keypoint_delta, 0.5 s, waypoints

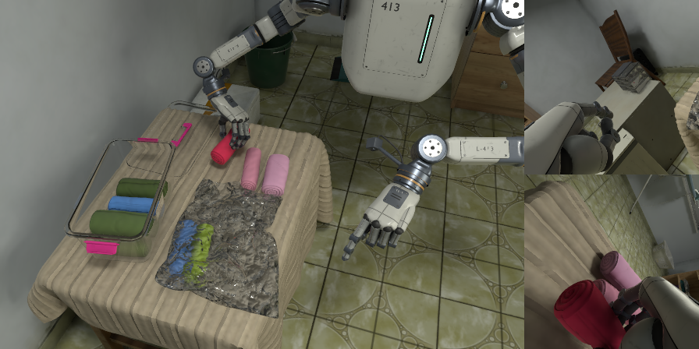R -107 876 976, -17 91 -37, 91 0 -41, 28, tips 17 24 124, 21 66 125, 4 68 125, -13 65 122, -27 64 109. L 190 750 518, -21 94 -28, 60 35 71, 0, tips 32 -78 94, 29 -110 121, 5 -40 64, -10 -38 58, -22 -38 55. Camera 1458, -2 72 69, 100 2 0

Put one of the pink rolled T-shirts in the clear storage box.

R478416477497500514460501513t499515497i500492498m501495499r501497499l500499500 Lt501500500i500500500m500500500r500500500l500501500
